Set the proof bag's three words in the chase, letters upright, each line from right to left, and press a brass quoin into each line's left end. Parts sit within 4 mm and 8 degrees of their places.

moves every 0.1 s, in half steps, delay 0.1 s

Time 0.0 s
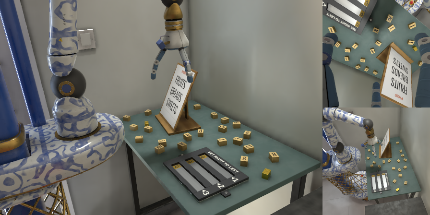C521 R513552466500600500453500588142t500418647i571541647m429541647e436467454

hold
B503495499
B510484498
B518472497
B522464495
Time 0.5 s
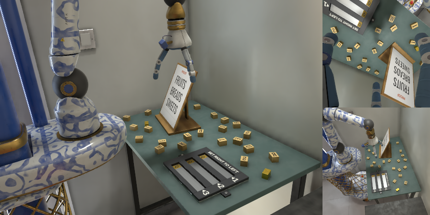C521 R517552464500600500453500588142t500418647i571541647m429541647e439467453

B521465495
B516474497
B508488499
hold
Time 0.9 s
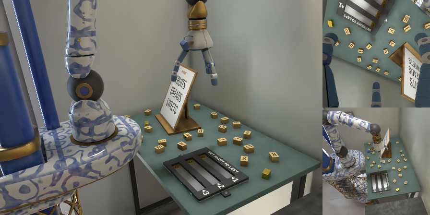C521 R532552454500600500454500589142t500418647i571541647m429541647e454467444

hold
hold
hold
hold
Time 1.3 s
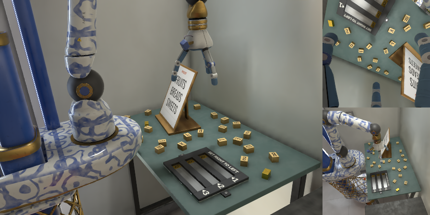C521 R531552455500600500454500589142t500418647i571541647m429541647e453467444

hold
R502502504t500505500i495497500m505497500
R506506510500498500500t500511500i491495500m509495500
R515512525502492500500t500511500i490494500m510494500
R524520539502488500500t500510499i491495499m509495499
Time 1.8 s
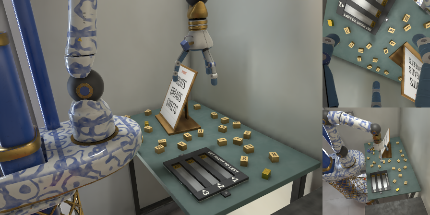C521 R531553456500600500453500588131t500426647i564537647m436537647e455467445

R536530556502484500500t500507500i491495500m509495500
R541538568504482500500t500505500i490494500m510495500
R545542574504480500500t500505500i490494500m510494500
R545542576504478500500t500506500i490494500m510494500
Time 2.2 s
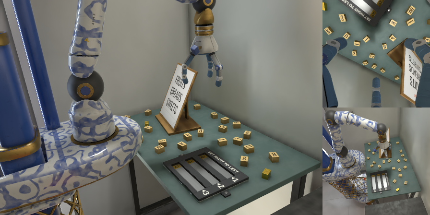C521 R539560469499600502443498582108t500435647i552530647m448531647e467470449

R545542578504478498500t500508500i490494500m510494500
R545542578506480498500t500508500i490494500m510494500
R545542578506480498500t500509500i490494500m510494500
R545542578506478498500t500509500i490494500m510494500
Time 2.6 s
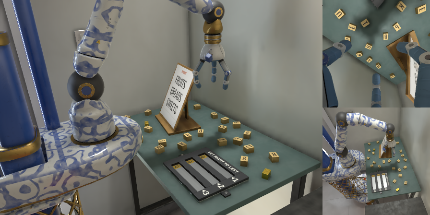C521 R549569485498600505430495572083t500444647i541523647m459523647e481477456

R541542580504478498500t500509500i489494500m511494500
R539542582504480498500t500510500i490494500m510494500
R534544582506480498500t500512500i495497500m505497500
R526544583506480498500t500512500i496498500m504498500
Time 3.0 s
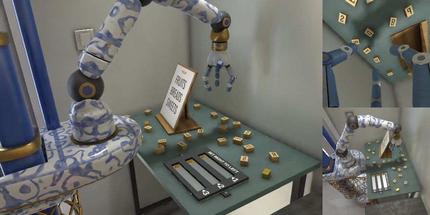C521 R557578502497600507420494560057t500456647i529516647m471517647e493488464

R514544585506480498500t500512500
R502544588506482498500t500502499i494497498m506496498
R490544588506484496500t500502500i499500500m501499500
R480542587504486496500t500502500
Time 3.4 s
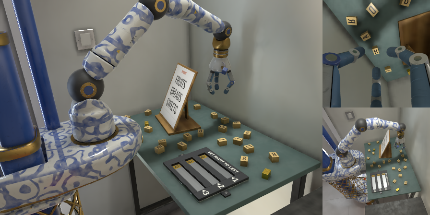C521 R559588521496599510413492548044t500467646i525514646m475514646e499498472

R472540585504486498500
R470542585506486498500m499501500
R468542583506488498500
R466540583504488498500
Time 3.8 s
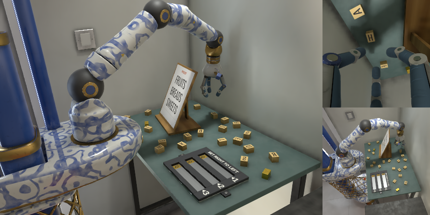C521 R553597539496599513408492538044t500470647i526515647m474515647e500505481

R466538583504488498500
R466538581504488498500
R467536577504488500500
R471532571504490500500
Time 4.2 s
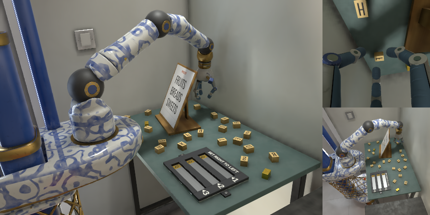C521 R546605557496599514405491530044t500470647i526515647m474515647e499515491

R478526557504492498500
R482518541504494498500
R489510524
R495506512
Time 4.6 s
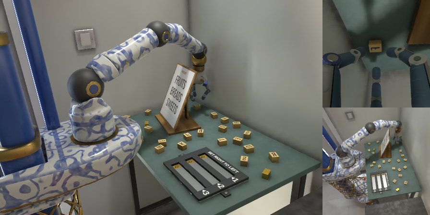C521 R541610568495599516403491524044t500470647i526515647m474515647e498521497

R500502504
hold
hold
R500500500500498500500
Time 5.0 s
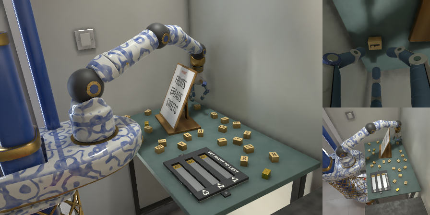C521 R541611569495598517403491524044t500470647i526515647m474515647e498522497

hold
hold
R500504500500498500500
R502514504500496500500
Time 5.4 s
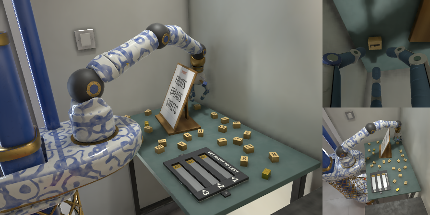C521 R541611569495598517403491523044t500470647i526515647m474515647e498522497

R502524506500494500500
R500528508500494500500
R498530506500496500500
R498532506
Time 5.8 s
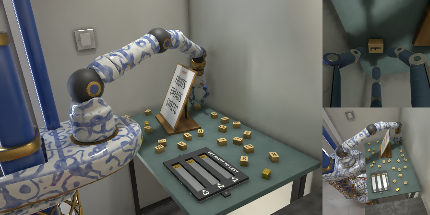C521 R541617570494599516402491519044t500470647i526515647m474515647e499528499

R500526504502498500500
R500518504
R500508502
hold
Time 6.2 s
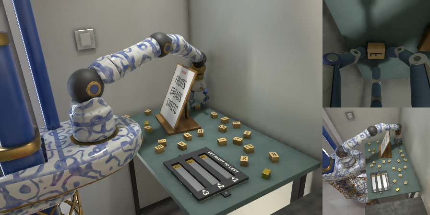C521 R541621571494598517402491518044t500470647i526515647m474515647e499531499

hold
hold
Rt500505500i496497500m504498500
hold
Rt500505500i495497500m504498500
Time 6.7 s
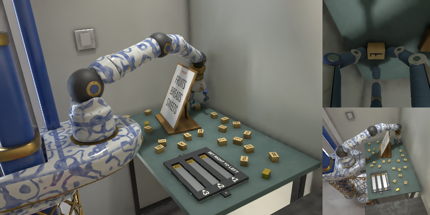C521 R541621571494598517402491518038t500473647i523513647m476514647e499531499

Rt500505500i495497500m504497500
Rt500500499i499500500m504497500
Rt500502500i498498499m501499500
Rt500505498i494495497m504498498
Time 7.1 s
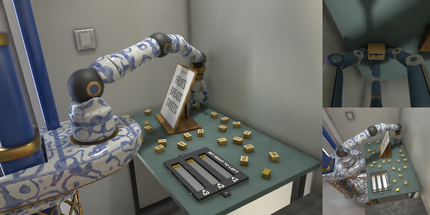C521 R541621571494598517402491518033t500474647i521514647m480511647e499531499

hold
R500496500t500506498i493494497m504498498
R500488500
R500476500i495494498
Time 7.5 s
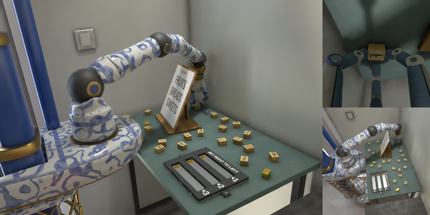C521 R541620571494598517402491518028t500476647i520514647m484509644e499530499

R500466498
R502462492498504500500
R507460482498510502500
R513466467498518504500i495493497e497462484
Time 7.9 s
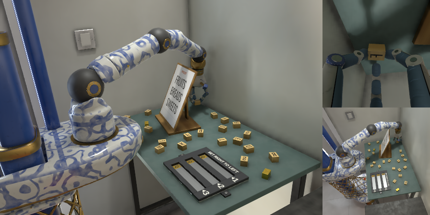C521 R542613569494599516403491522028t500476646i520514647m484509644e499525498

R520476451498528506500
R527488433498538508500
R534494417496548510500
R538498404495558512500i496492498
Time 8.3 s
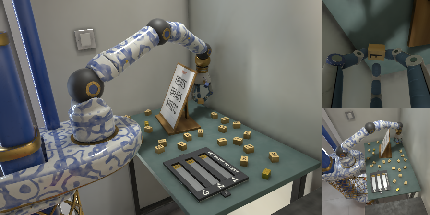C521 R547610556494598516413486547028t500476647i519514647m484509644e500516491

R540498398493564512500
R541498396493566514500
R536498397493566514500
R534498401493566512500
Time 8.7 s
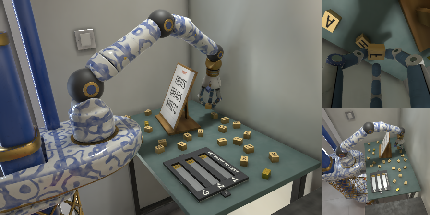C521 R556609534492598516447482583028t500476647i521513647m484509644e503509481

R530498409491566512500
R524498417491566514500
R517500423491566514500
R513500425491570512500
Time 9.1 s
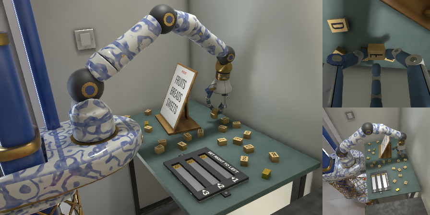C521 R561609516490598515494485599028t500476647i521513647m484509644e505506475

R509500426491574512500
R505500430491576514500
R501500432489578514500e494490496
R499498436489580514500e492490500
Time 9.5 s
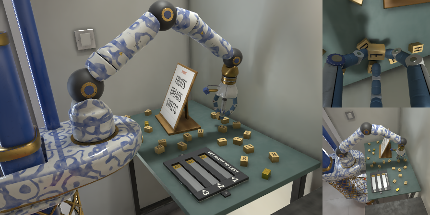C521 R562609502489598514542491590028t500476647i521513647m484509644e504504472

R497498440489580514500
R495500442489580514500
R492500444489578514500
R490500446487580513500
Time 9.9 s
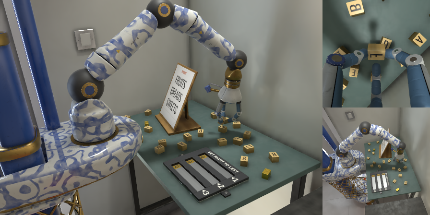C521 R561609488488598514590505544028t500476647i521513647m484509644e503501471

R490500446487580511500
R490500446487580511500
R490500446487580511500
R490500448487580513500
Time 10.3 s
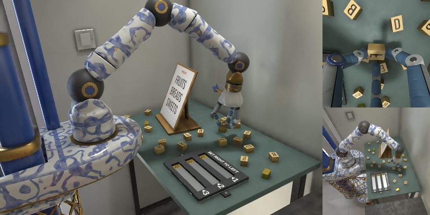C521 R559609477487598513599514493028t500476647i521513647m484509644e502500471

R490500448487580513500e500502508
R488500447487580511500e500504508
R488500449485578511500e500504506
R488500447485580511500e502504504
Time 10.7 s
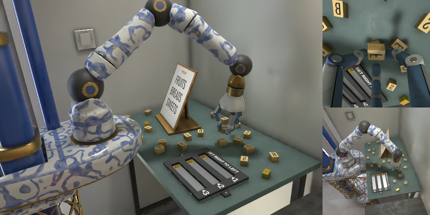C521 R557609466485598512576519438028t500476647i521513647m484509644e502500471

R488500447485580511500e504506504
R488500447485580511500e504508504
R488500449485580511500e506510504
R488500449486580509500e508512504
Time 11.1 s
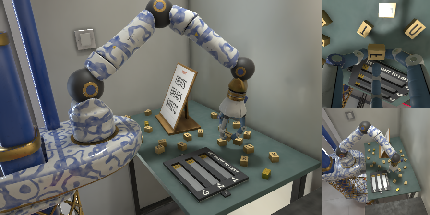C521 R554609454484598511519514403028t500476647i521513647m484509644e503502472

R488502449486580509500
R488502449485578511500
R488500449483578511500
R488500449483580511500
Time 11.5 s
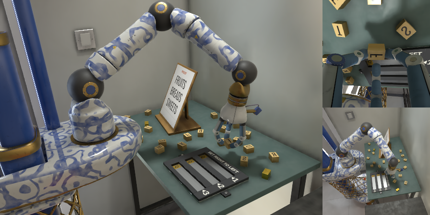C521 R552610444483598511467505406028t500476647i521513647m484509644e504504472

R488500449484580509500
R488500447484580509500
R488500449484580509500e516526501
R488500449484578509500
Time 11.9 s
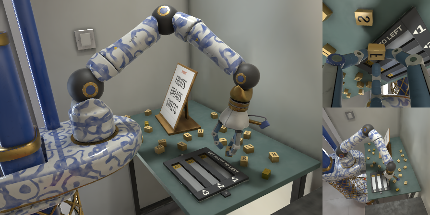C521 R550610433482598510420491441028t500476647i521513647m484509644e507507472

R488500451484576509500
R490500456486568509500
R493502466488554507500
R495500478492538506500
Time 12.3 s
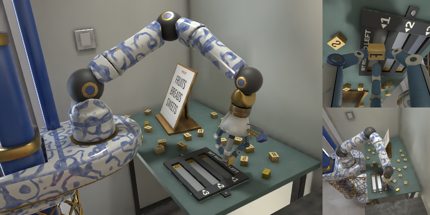C521 R547610422480598509402480495028t500476647i521513647m484509644e511513471

R497500488494520502500
R498500492498508500500
hold
hold
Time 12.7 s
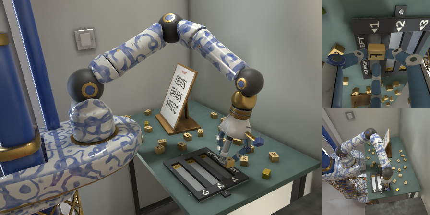C521 R547610421480598509402480505028t500476647i521513647m484509644e511514470

hold
R500520500502498502500
R500540498502498504500
R500538498
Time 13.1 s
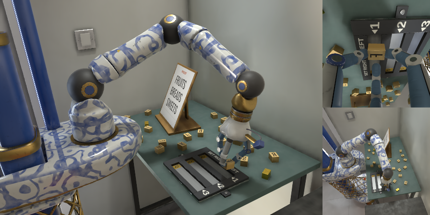C521 R547614420478597510403478504028t500476647i521513647m484509644e513517469

R500524500502500500500
R500514500502500498500
R502508502502500496500
R500506500504500490500e498494500
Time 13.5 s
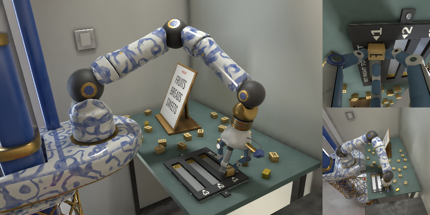C521 R547618420479597511402479504028t500476647i521513647m484509644e514518468

R496506496507500484500
R494506494509500484500
R496506496507500486500
R498504496
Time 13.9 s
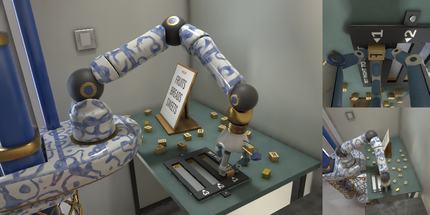C521 R546619420489598516401489503028t500476647i521513647m484509644e513515466

hold
hold
hold
Rt500502499i498496498
Rt500499500i499500500
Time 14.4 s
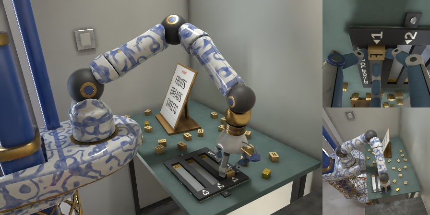C521 R546620420490598516401490503029t500476647i521513647m484509644e513515466

Ri501500500m499501500
Rt500499500i502501500m498501500
Rt500498500i502501500m497502500
Rt500497500i503501500m497502500
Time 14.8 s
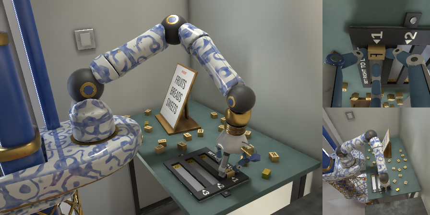C521 R546620420490598516401490503032t500474647i523515647m483510644e513515466

Rt500494500i504502500m494504501
Ri503501500m493504502
Rt500495500
Rm496502501
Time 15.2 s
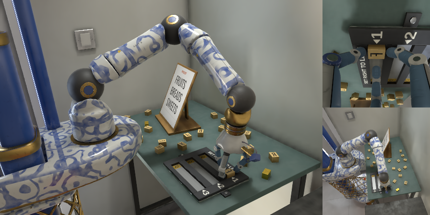C521 R546620420490598516401490503043t500469646i525516647m476514646e513515466

R500496500
R500492500t500499500i501499499
R502484502500498500500t500502500
R506476504500496500500t500503500
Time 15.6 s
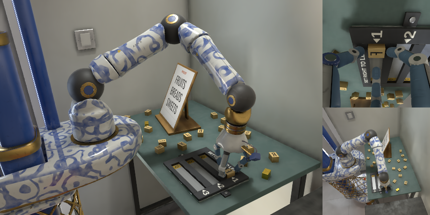C521 R546619420490598516401490503046t500467647i526515647m475515646e513514466

R520470509500486498500
R539468516500472498500
R561470527498458498500
R579478535498446496500
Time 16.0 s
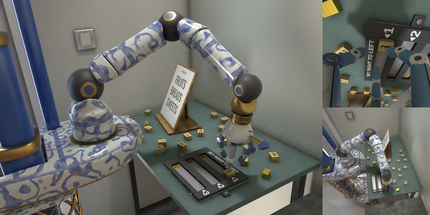C521 R554612423488598514402491483044t500470646i526515646m474515646e512513467

R590486542498438496500
R596494542498434498500e522546493
R596502542500434500500e527558485
R594510542500436500500e533566471
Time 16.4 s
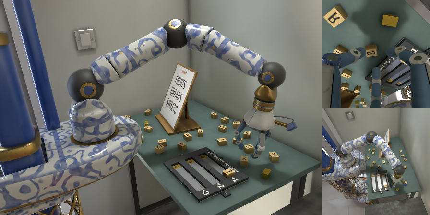C521 R574610432484599506420491440044t500470646i526515646m474515646e516522465

R585514536502442500500e530566463
R569516531502452500500e526566459
R547516522502466500500e518556465
R526512511502482498500
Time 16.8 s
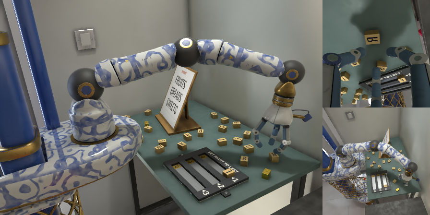C521 R589613439482598500446490416044t500470646i526515646m474515646e522536457

R512506503502492498500
hold
hold
hold
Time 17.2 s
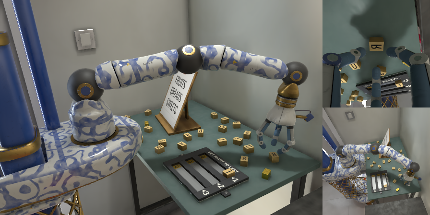C521 R590614439483598500450491414044t500470646i526515646m474515646e523538455

R498508500
R498518500
R498528500500498500500
R496530500
R494526500
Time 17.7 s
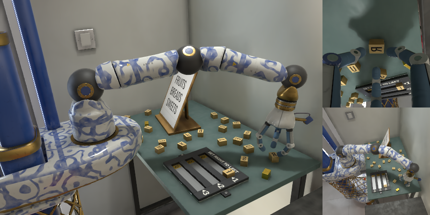C521 R590618439483598500450491414044t500470646i526515646m474515646e523540456

R496518500
R498510500
hold
hold
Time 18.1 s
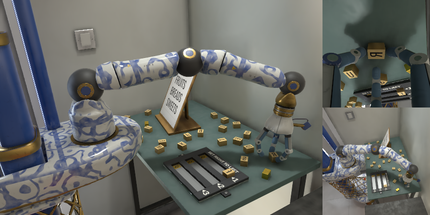C521 R589622439483598500450491414044t500470646i526515646m474515646e523540457

hold
Rt500505500i496498500m503498500
Ri492496500
Rt500505500i496498500m503498500
Rt500505500i496498500m503498500
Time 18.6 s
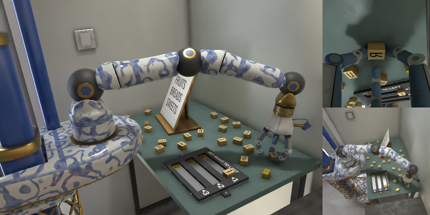C521 R589621439483598500450491414036t500474647i522513647m477513646e523540457

Rt500499500i501500500m503498500
Rt500499500m503498501
Rm503498501
Rt500506498i495496498m503499498
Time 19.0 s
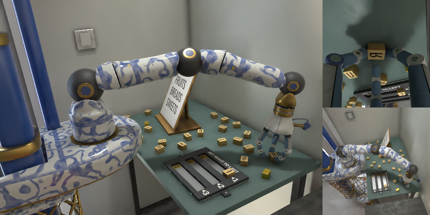C521 R589621439483598500450491414034t500473647i523513647m480511647e523540457

Rt500507498i493496497m504498497
Ri493496498
R500496500i494495498
R500488500i496494498
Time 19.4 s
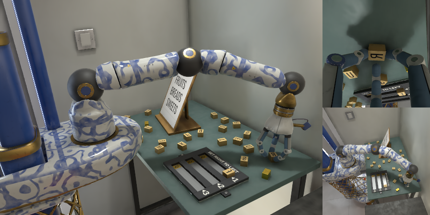C521 R589621439483598500450491414029t500476646i520514646m484510644e523540457

R500476500
R498466500
R492460498500506500500
R482456495498514500500
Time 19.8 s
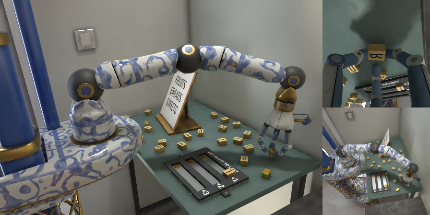C521 R589616439483598500450492414029t500476646i520514646m484510644e523538457

R464462488496524502500
R445470484496538504500
R427480479496550504500
R417488476494558504500e470450545
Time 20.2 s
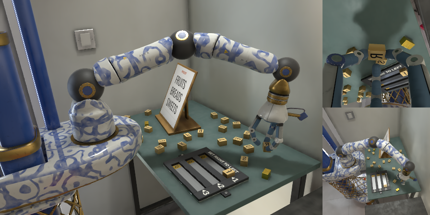C521 R578608435482598503428489431029t500476646i520514646m484510644e517524465

R413494474492560506500i497493498
R411500474492562506500
R411504474492562506500
R413508474492560508500
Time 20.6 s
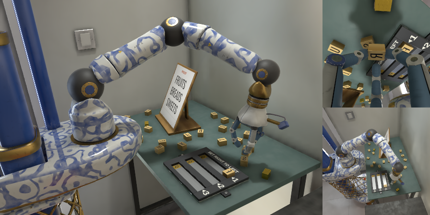C521 R559608430481598506406484470029t500476646i521513646m484510644e511515472

R423514477494554508500
R437516479494544506500
R457514486496530506500e497506512
R476510493498516504500
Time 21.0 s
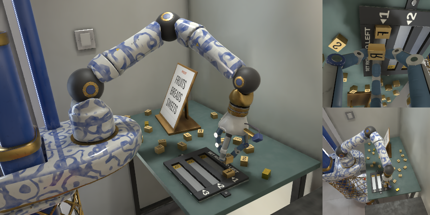C521 R545611426480598509402480502029t500476646i521513646m484510644e509513474

R490506498
R496502498500502502500
hold
R500500500
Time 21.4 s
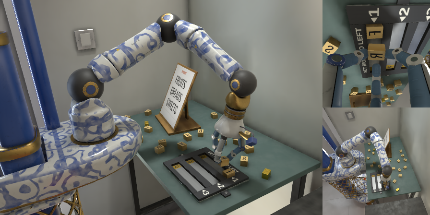C521 R544612426479597509402479505029t500476646i521513646m484510644e510514475

hold
R500508500498498498500
R500522500498496496500
R500528500498496498500
